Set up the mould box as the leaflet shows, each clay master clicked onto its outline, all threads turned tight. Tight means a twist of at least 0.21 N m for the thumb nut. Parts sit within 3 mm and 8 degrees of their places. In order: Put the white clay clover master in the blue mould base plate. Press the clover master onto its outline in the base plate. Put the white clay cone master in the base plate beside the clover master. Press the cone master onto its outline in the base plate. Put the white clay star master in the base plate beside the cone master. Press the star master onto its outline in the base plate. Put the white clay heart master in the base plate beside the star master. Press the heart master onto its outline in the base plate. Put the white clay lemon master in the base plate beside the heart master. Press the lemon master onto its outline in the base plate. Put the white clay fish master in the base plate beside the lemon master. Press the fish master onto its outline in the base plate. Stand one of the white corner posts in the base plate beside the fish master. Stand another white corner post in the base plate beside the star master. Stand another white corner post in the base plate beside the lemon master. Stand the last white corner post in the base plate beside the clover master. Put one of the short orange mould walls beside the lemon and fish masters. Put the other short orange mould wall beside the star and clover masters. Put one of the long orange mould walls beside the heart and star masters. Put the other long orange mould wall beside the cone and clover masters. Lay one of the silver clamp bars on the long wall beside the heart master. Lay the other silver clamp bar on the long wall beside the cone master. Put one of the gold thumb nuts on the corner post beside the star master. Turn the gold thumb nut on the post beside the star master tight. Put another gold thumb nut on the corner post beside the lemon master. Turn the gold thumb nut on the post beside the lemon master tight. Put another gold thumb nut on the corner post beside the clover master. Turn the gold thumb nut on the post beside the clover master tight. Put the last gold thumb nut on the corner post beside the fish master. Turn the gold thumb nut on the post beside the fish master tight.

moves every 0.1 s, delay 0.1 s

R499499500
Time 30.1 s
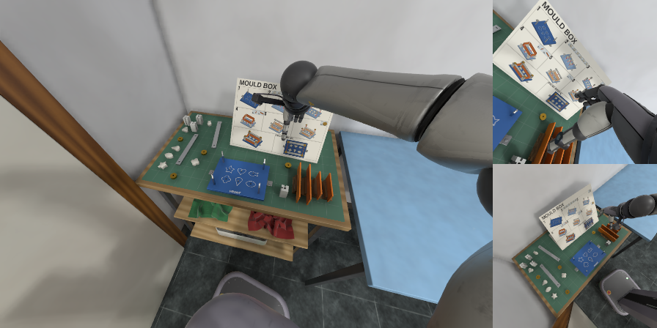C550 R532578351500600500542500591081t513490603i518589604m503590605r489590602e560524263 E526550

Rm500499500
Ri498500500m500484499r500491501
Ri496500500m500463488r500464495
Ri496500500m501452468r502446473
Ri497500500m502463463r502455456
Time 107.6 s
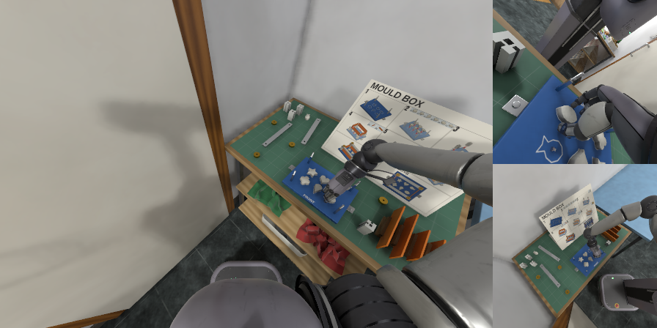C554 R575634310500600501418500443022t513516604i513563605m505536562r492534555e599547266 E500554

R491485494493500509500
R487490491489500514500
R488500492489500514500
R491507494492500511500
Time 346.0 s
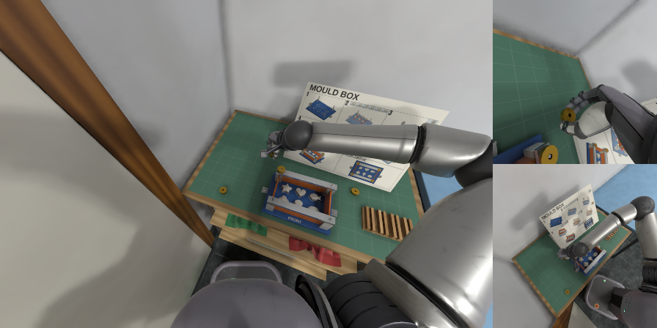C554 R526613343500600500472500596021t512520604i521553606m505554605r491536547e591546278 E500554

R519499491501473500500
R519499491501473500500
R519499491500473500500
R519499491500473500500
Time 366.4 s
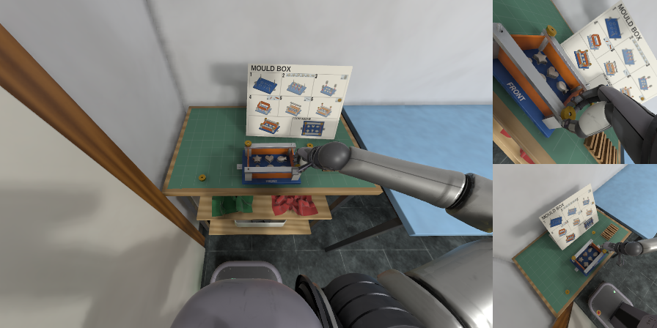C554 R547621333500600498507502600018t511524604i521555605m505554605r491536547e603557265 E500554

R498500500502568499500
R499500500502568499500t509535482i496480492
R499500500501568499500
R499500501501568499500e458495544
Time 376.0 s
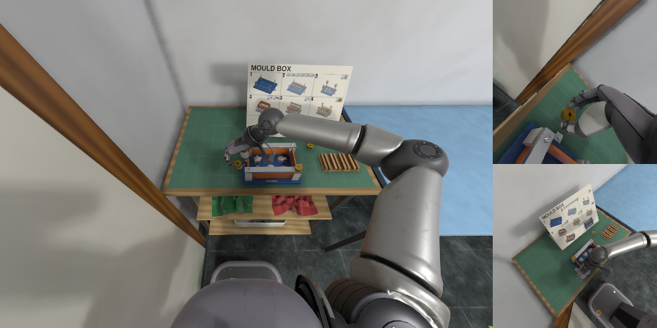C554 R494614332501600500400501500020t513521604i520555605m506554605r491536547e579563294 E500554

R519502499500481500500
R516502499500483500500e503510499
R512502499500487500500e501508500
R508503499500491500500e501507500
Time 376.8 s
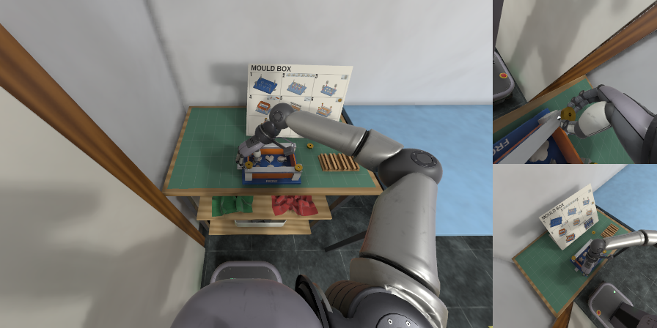C554 R503616333500600500404500473020t513521604i520555605m506554605r491536547e580567294 E500554

hold
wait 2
R498501500501500500500
R497503500
R497506499
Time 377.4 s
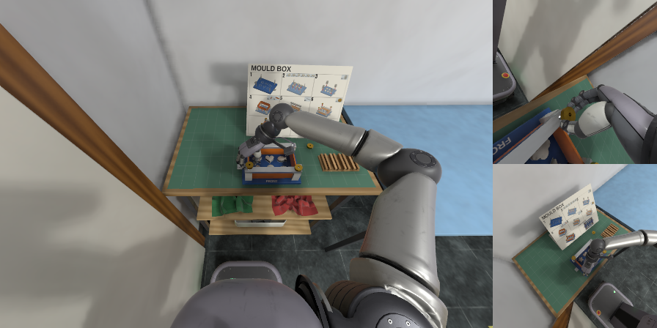C554 R503617333501600500404501473020t513521604i520555605m506554605r491536547e580567294 E500554

R498507499
R499507499
R499506499
R499505499
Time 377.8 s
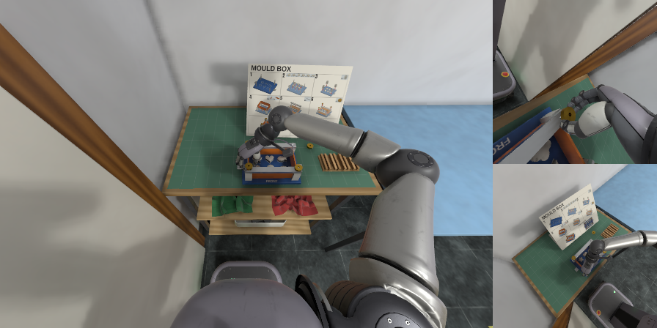C554 R502619333501600500404501473020t513521604i520555605m506554605r491536547e580568294 E500554

hold
hold
hold
R499499499500508500500
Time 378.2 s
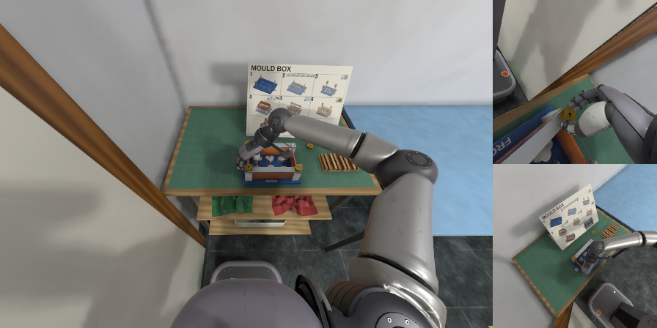C554 R502620332501600500404501473020t513521604i520555605m506554605r491536547e580569294 E500554

R499499499500517500500
R499499500500531500500e514492489
R499499500500541500500
R499499500500548500500
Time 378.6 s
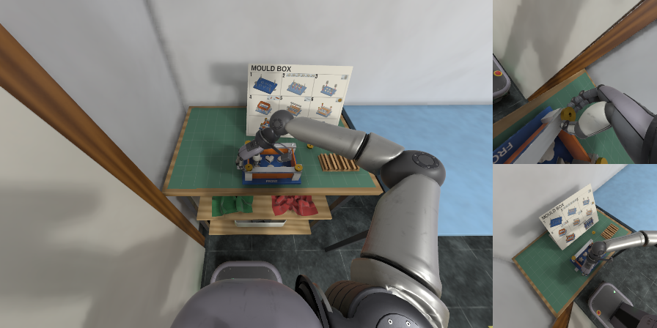C554 R502620333501600500400501493020t512521604i520554605m506554605r491536547e583566292 E500554

R499499499501550500500e513478486
R499499499500545501500
R499499499500536502500t502509498i500495499m499496498
R499499499500524502500t501503500i500499500m500498500
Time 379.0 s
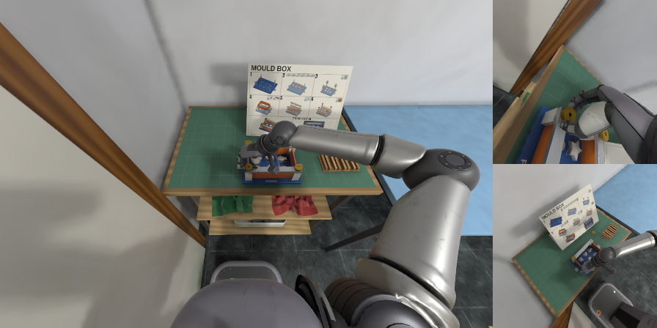C554 R502620333502600500409502542020t512522604i520555605m506554605r491536547e587560288 E500554

Rt500499500i500501500m500501500
Rt500498500i499502500m501502500
Rt501497500i500503500m500503500
Rt501496500i500505500m500504500
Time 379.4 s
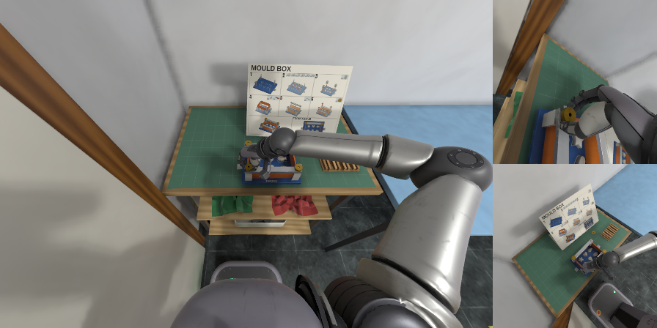C554 R502620333500600500417500556024t511519604i520556605m506556606r491536547e587559288 E500554

Rt501494500i500506500m500508500r500499504
Rt501497500i500505500r500498505
Rm500504500r500499506
Ri500502500r500499505
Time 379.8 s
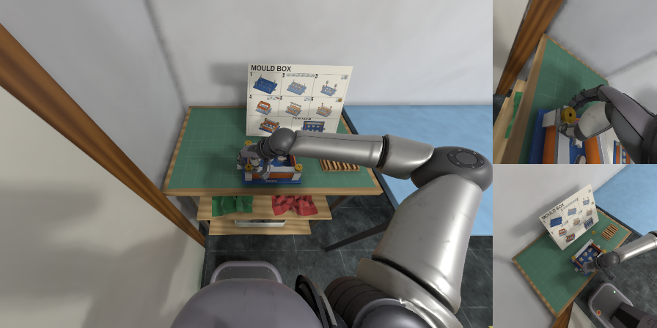C554 R502620333500600500417500556035t512515604i520562605m506563606r492534550e587559288 E500554

R499499500500499499500
R499499500500492499500r500500502
R499499500500483499500
R499500499500470500500
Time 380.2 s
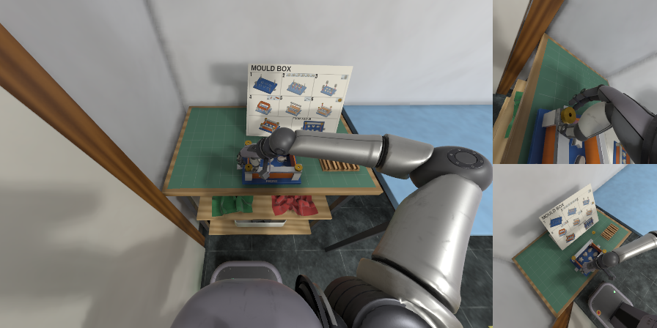C554 R502620333501600500415501553036t513515604i520564605m506564606r492534555e586559288 E500554

R499500499500460500500e496518507
R499500499500459501500
R499499499500465501500
R503500499500476502500
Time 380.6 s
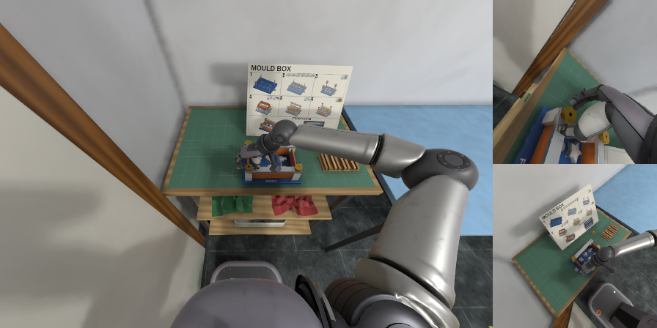C554 R502620333502600500401502517036t513515604i520564605m506564606r492534555e585564290 E500554

R507501500
R508502507
R508500516
R511500518
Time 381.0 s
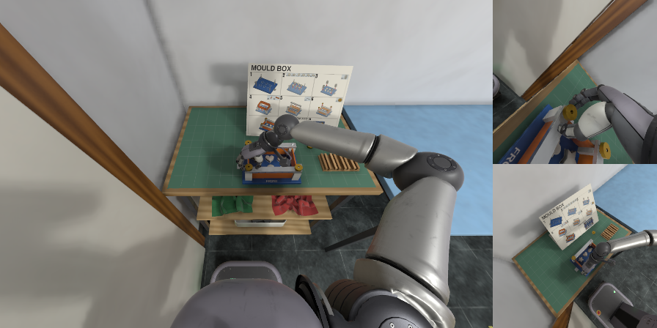C554 R504620333500600500400500501036t513515604i520564605m506564606r492534555e585566290 E500554

R516500516
R521500507i499496500
R523500496
R519500485i500493499e517503485
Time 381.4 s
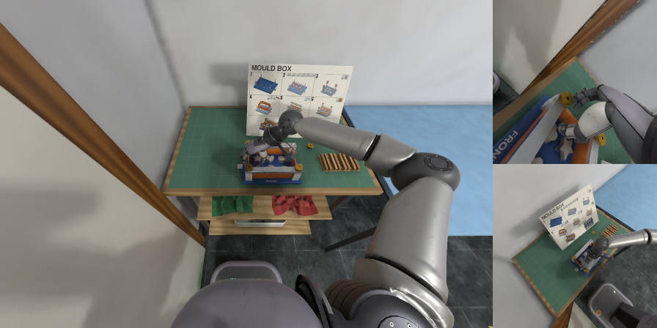C554 R508620338500600500400500501038t513515604i520568606m506564606r492534555e585566290 E500554

R512500477i501492499e517502484
R504500470e515501485
R497500469e513500487
R488500472i501502501
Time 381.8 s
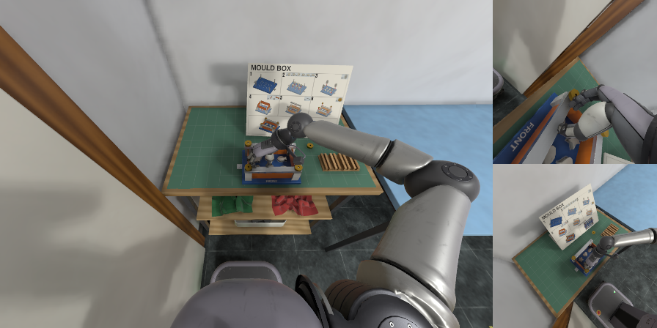C554 R513620333499600501400499502032t513515604i520560605m504560605r492534555e591566284 E500554

R480501476i500503501m501506501
R475502488i500503501m502510502
R474503501i500502500m501512502
R480503514m501514503
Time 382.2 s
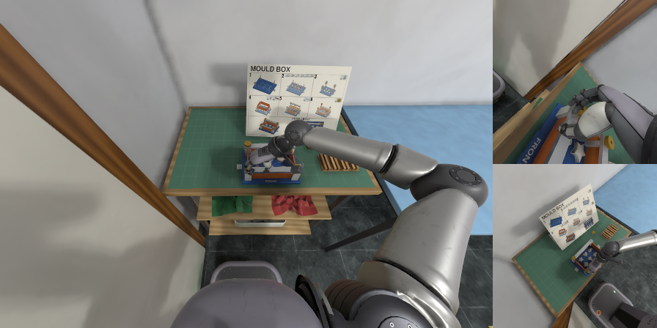C554 R508620327500600500400500501031t513515604i520562606m506556603r492534555e589567287 E500554

R487502523m500512502
R495500528m499507501
R500500527m499500500
R508499522m499495500
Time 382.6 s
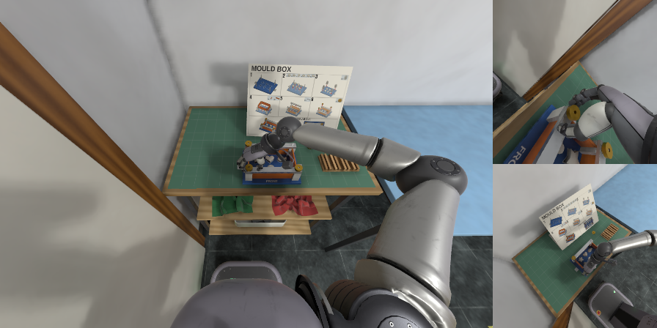C554 R505621332500600500400500501039t513515604i520564605m506570606r492534555e586567290 E500554

R515499518m500494499
R521499508
R523499497i499494499
R518499485i499492499m500499500e518504484
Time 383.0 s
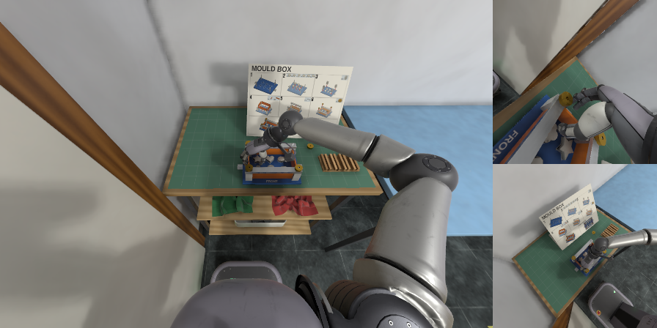C554 R509621338500600500400500501039t513515604i520568606m506565605r492534555e586567289 E500554

R511499476i500492499
R504500470i501495500
R498500470
R489501473i501502500
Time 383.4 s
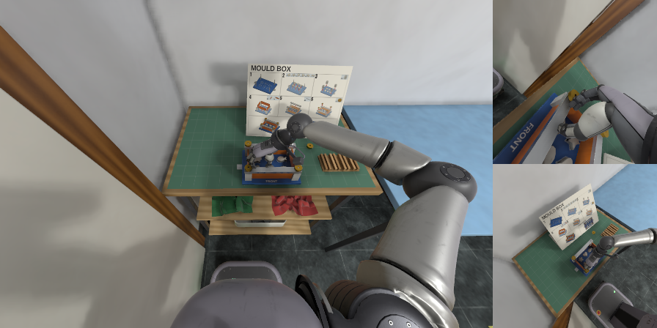C554 R513620333499600501400499502033t513515604i519560605m504561605r492534555e591567285 E500554

R481502478i501503500
R476502489i500504500m501508502
R474502501m501511503
R479502513m501513504
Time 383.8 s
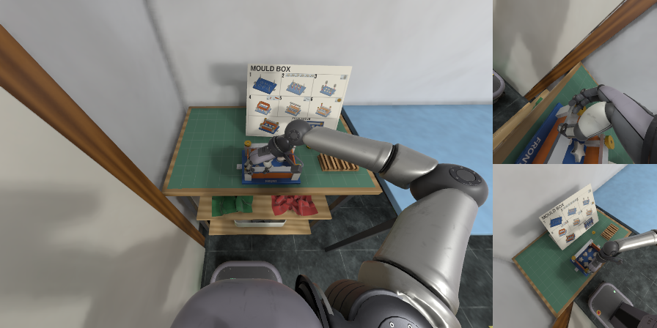C554 R508620327500600500400500501031t513515604i520563605m506555602r492534555e589566287 E500554

R486502523m500514504
R494501529m499510502
R501500527m498502500
R509499522m499496499
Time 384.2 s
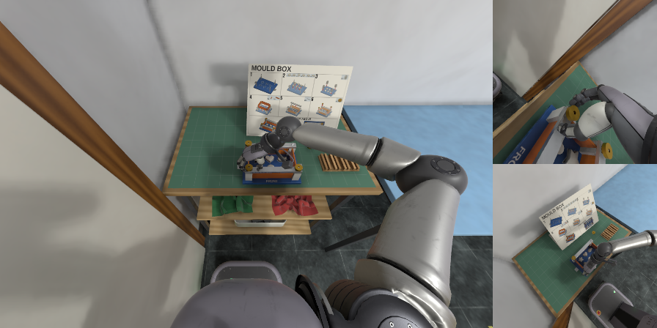C554 R505621333500600500400500501040t513515604i520565605m506570607r492534555e585566290 E500554

R515499516i500497500m500494498
R521499507i500495500m500494499
R522499496i500495500e514503488
R518499485i500493500e517504485
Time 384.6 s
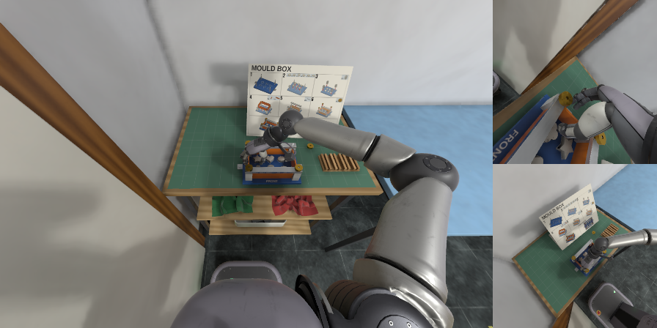C554 R509621338500600500400500501038t513515604i520568605m505564605r492534555e586567289 E500554

R511499476i501493500
R504499471
R497500470
R489500474i501502500
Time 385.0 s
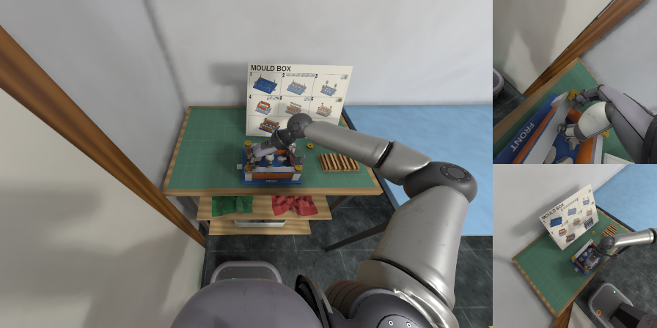C554 R513620333500600500400500502033t513515604i520560605m504561605r492534555e591567285 E500554

R481501478i500503500m501505501
R476501489i500503500m502509502
R474502501m502511502
R479502513m501513503
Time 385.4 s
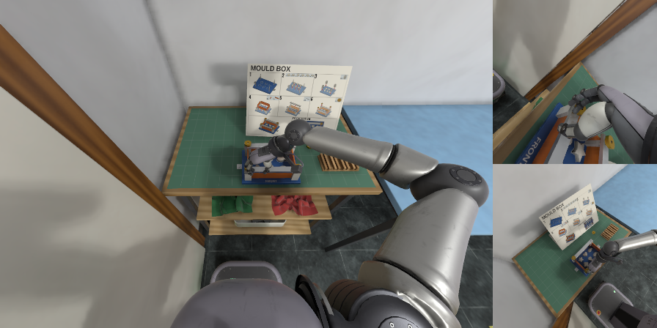C554 R508620327500600500400500501032t513515604i520563605m506556603r492534555e589566287 E500554

R486501521m500512503
R490500520m499508501
R491500511m499501500
R492499503m499496499
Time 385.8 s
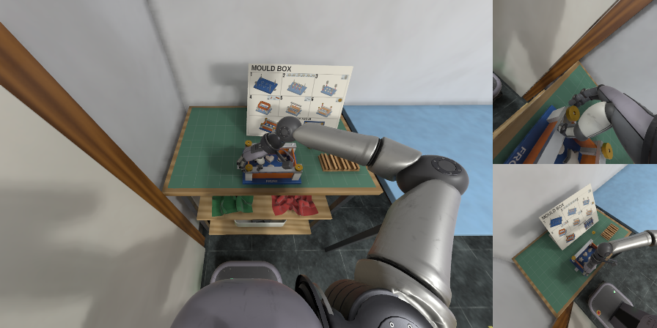C554 R504621332500600500400500501039t513515604i520563605m506570606r492534555e585566290 E500554

R493499500m499494499
hold
R496500500m500497500
hold
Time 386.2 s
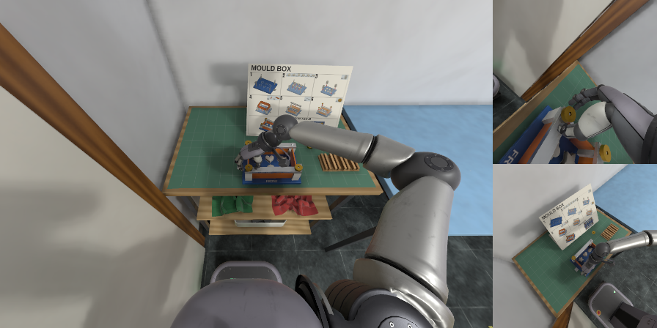C554 R503621333500600500400500501036t513515604i520563605m505565605r492534555e584566291 E500554

hold
hold
hold
R504499499
R508499500
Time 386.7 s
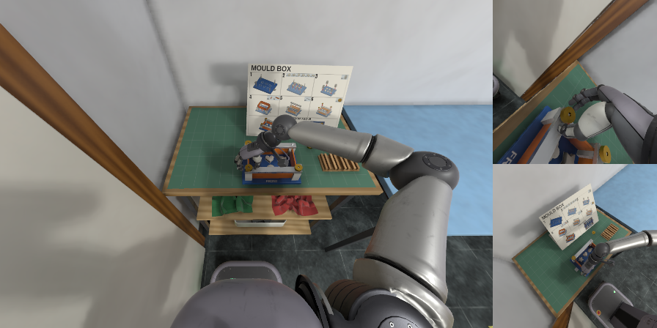C554 R502621333500600500400500501036t513515604i520563605m505564605r492534555e584566291 E500554

R509499507
R508499515e497506503
R511499518
R516500516i499498500
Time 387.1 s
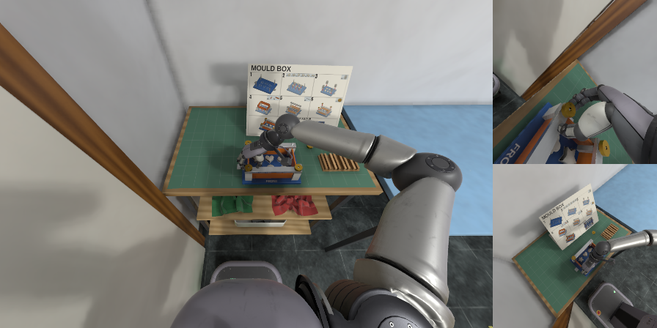C554 R505620335500600500400500501037t513515604i521567606m505564605r492534555e584567291 E500554

R521500507i498495500
R523500497
R518499485i499492499
R511499477i500492499
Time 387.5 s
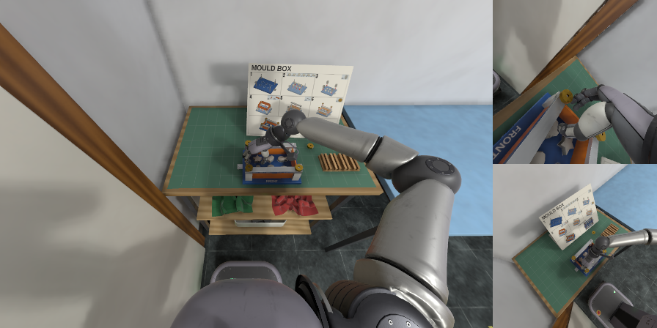C554 R511620338500600500400500502037t513515604i518567606m505564605r492534555e588567288 E500554

R504499471
R498500470
R490500473i502502500
R482501478i501503500m501504501
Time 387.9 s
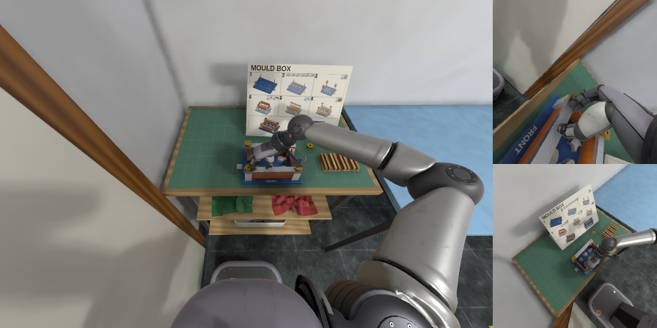C554 R513620330500600501400500502032t513515604i519560605m505559604r492534555e591566284 E500554

R474501488i501503500m501507501e490500510
R470501499m501508502
R474501510m501510502
R482501517m500508502
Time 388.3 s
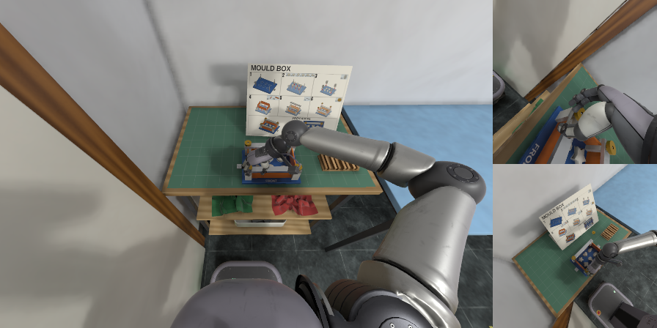C554 R506620327500600500400500501035t513515604i520563605m506563605r492534555e588566288 E500554

R490500516m500502500
R494499512m499498499
R496499507m499496499
R497499504
